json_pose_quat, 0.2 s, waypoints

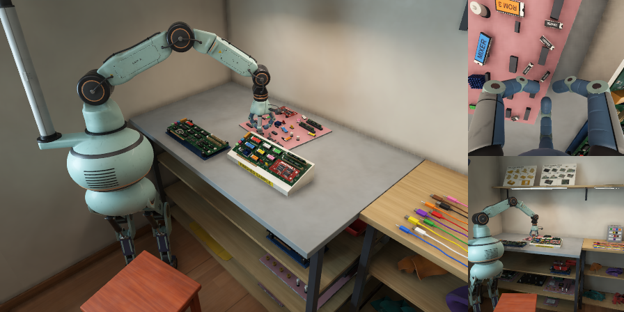R 24 -639 46, 0 1 -100, -26 97 1, 23, tips 0 -19 132, 17 10 133, -17 10 133. Base. Camera -1304 -469 805, 83 -2 -55, -7 -100 -6
{"arm": {"position": [0.024, -0.639, 0.046], "rotation": [0.001, 0.132, -0.991, -0.004], "gripper": 0.023, "thumb": [0.000, -0.019, 0.132], "index": [0.017, 0.010, 0.133], "middle": [-0.017, 0.010, 0.133]}, "base": [0.000, 0.000, 0.000]}

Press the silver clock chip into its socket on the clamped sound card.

{"arm": {"position": [0.021, -0.641, 0.028], "rotation": [0.001, 0.132, -0.991, -0.003], "thumb": [0.000, -0.019, 0.133]}}
